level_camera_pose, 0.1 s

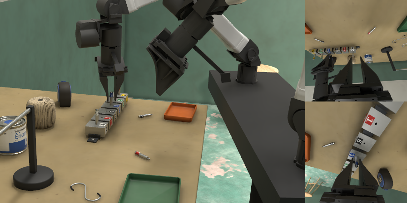R -99 404 1219, -2 98 17, -99 1 -17, 18. L 35 316 1025, -63 77 8, -12 0 -99, 24. Camera 461, 1 32 95, 100 -4 0
R475601555498598517401501483018 L509579506437577508488500401024

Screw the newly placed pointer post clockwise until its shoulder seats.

R475601555492598516411500454018
